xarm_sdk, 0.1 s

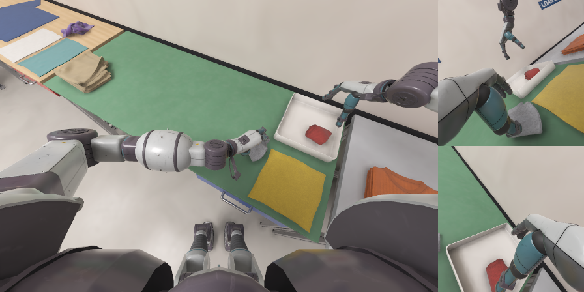R 535 -482 1025, 0 0 -100, 100 1 0, 119, tips 21 -14 152, 30 128 154, 6 130 155. L 427 -166 902, 28 -38 -88, -53 70 -48, 77, tips 21 -9 153, 30 -107 155, 6 -107 154. Base. Head 0 63. Camera 111 0 1514, 45 0 -89, 0 -100 0
right.set_servo_cartesian([535.1, -482.1, 1025.0, 179.8, -0.1, 90.4])
right.set_gripper_position(850)
right.move_thumb(21.4, -13.6, 151.9)
right.move_index(29.9, 128.5, 154.0)
right.move_middle(5.6, 129.9, 154.7)
left.set_servo_cartesian([426.5, -165.9, 901.7, -151.5, -0.5, -142.8])
left.set_gripper_position(551)
left.move_thumb(21.0, -9.4, 153.4)
left.move_index(29.9, -106.7, 154.7)
left.move_middle(5.8, -107.1, 154.5)
base.move(0.0, 0.0, 0.0)
head.move(0.0, 62.9)

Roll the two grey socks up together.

right.set_servo_cartesian([535.0, -482.2, 1024.8, 179.8, -0.1, 90.4])
right.move_thumb(21.4, -12.9, 152.3)
right.move_index(30.0, 128.7, 154.2)
right.move_middle(5.6, 129.4, 154.7)
left.set_servo_cartesian([426.2, -164.1, 887.6, -146.5, -0.4, -144.3])
left.set_gripper_position(553)
left.move_thumb(21.0, -9.1, 153.4)
left.move_index(29.8, -106.9, 154.7)
left.move_middle(5.9, -107.2, 154.5)
base.move(-0.1, 0.0, 0.0)
